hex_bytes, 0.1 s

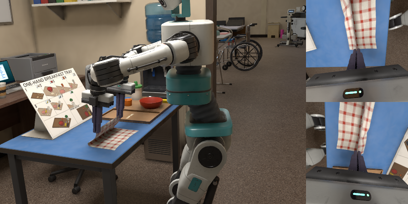R -185 493 1596, -12 99 4, -93 -12 35, 2. L -264 492 1390, -12 99 5, 93 13 -35, 2. Base. Camera 1331, -1 26 96, 100 4 0

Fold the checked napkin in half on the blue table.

80476083E7BD7FE7FDFD77F98A083F8407FE7F7F53800800800
